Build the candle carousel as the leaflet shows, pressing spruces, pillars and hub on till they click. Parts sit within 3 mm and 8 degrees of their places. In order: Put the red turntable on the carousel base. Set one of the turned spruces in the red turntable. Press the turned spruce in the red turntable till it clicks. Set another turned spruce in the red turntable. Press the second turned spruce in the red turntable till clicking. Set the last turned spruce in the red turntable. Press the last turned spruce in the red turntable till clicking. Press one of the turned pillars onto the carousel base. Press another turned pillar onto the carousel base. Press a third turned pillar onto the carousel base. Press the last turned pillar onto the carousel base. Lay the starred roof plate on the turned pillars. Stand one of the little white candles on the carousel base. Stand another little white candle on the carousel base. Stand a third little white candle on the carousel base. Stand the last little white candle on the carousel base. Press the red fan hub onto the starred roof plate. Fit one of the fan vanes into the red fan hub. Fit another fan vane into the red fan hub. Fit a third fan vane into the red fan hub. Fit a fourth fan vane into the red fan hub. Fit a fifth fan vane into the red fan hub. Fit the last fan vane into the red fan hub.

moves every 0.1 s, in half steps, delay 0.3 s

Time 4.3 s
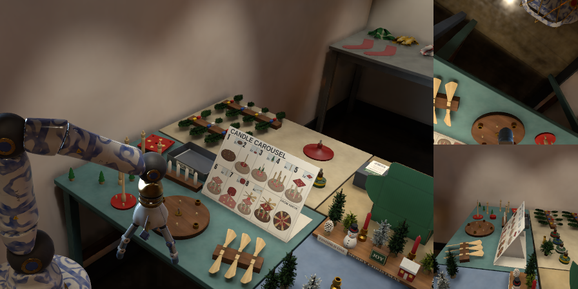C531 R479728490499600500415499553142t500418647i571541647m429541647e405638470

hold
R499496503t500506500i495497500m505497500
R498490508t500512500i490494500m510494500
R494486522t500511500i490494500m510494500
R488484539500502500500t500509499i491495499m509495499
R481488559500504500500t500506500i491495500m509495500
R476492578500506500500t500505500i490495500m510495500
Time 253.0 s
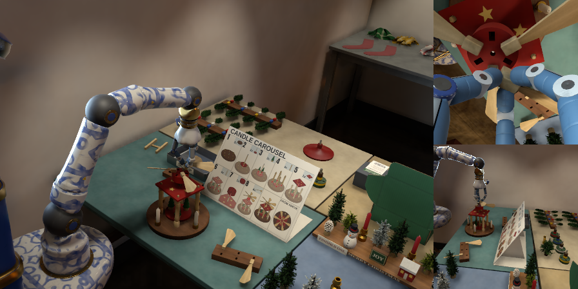C531 R496736607499600499600501492010t500488645i512507645m488507645e437662552

R502504499502502499500t500503498
R503508500502504496500
R503508500t500503499
R500508500i489498495
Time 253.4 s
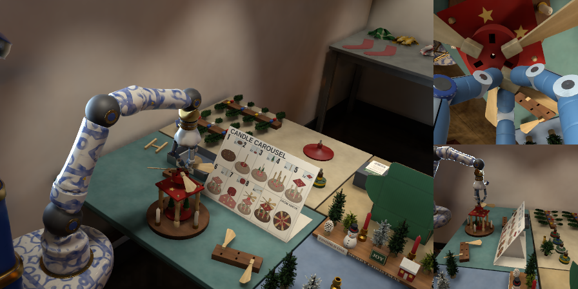C531 R496738607499600500600501492010t500488645i512507645m488507645e437662553

R500510500
R500512500
R500512500m511497495
R500512500
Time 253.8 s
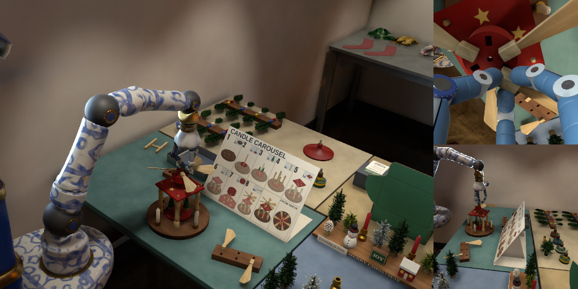C531 R496740607501600500599499490010t500488645i512507645m488507645e437662552

R500512500
R500512500
R500512500
R500510500
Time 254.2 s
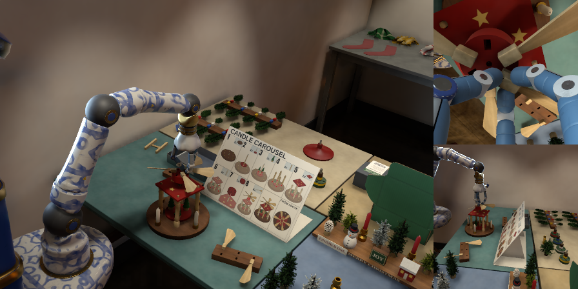C531 R496742608501600500599499490010t500488645i512507645m488507645e437662553

hold
hold
Rt500502499i492498496m508498496
Rt500501500i497499499m503499499
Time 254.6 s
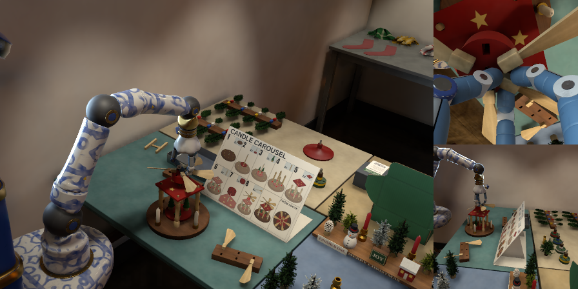C531 R496745608501600500599499490011t500488645i513507646m487507645e437663553

Rt500499500i501500500m499500500
Ri501501500m499501500
Rt500498500i501501500m499501500
Rt500497500i502501500m498501500
Rt500493500i505503500m495503500
Rt500487501i510506501m490506501
Rt500486501i511507501m489507501
Rt500489501m491505501
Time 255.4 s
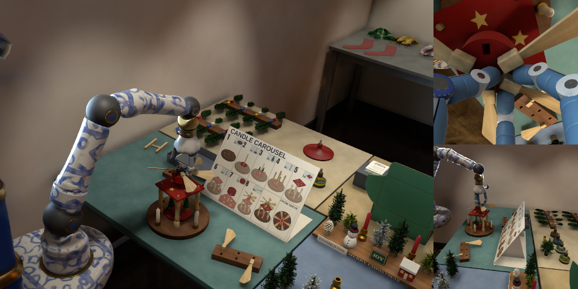C531 R496745608501600500599499490017t500485645i515508646m485508646e437663553

Rt500492501i505503500m495503500
Rt500494501
Rt500494501
R497490500
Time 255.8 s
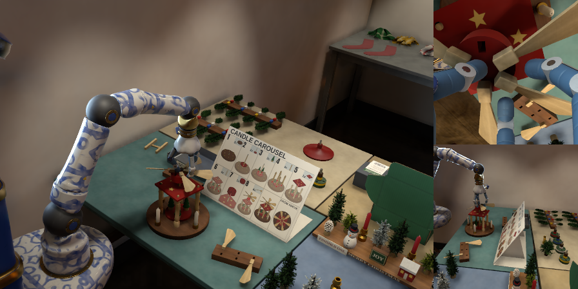C531 R496745608501600500599499490041t500472646i525515647m475514647e437663553

R497480500
R499466498t500495501
R505458496
R514460485500504500500t500501500
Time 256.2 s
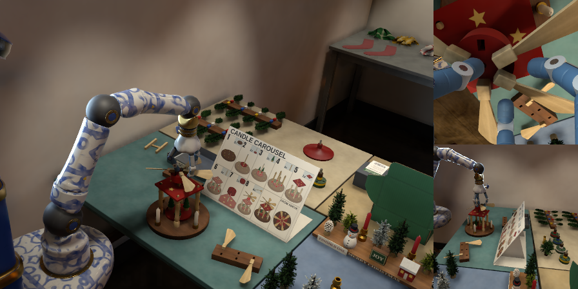C531 R496743607501600500599499490047t500468646i527516647m473516646e437663553

R526466471500508500500t500504500
R543478453498514501500
R556490438498520501500
R566504428498524501500
